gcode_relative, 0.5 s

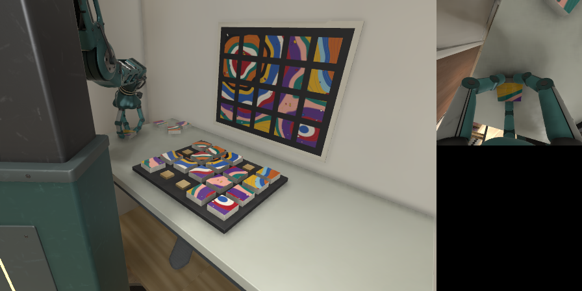R 467 25 860, 0 0 -100, -71 -71 0, 42, tips 0 -18 151, 15 9 152, -46 27 153. Base. Camera -405 -261 1194, 91 -7 -41, -5 -100 6

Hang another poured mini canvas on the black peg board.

G91 G1 X-12.0 Y-9.5 Z37.2 A0.0 B0.0 C4.8 S27.2
